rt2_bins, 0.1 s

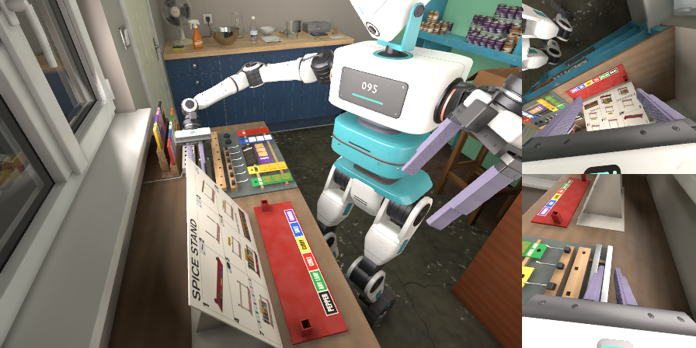R 526 -392 56, 31 64 -70, 90 -43 0, 25. L 390 292 345, 31 -29 -91, 70 71 1, 128. Base. Camera 826 418 664, -47 -65 -60, -80 60 -3

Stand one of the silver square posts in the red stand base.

0 127 127 122 128 128 128 206 128 128 128 128 128 128 0 128 128 128
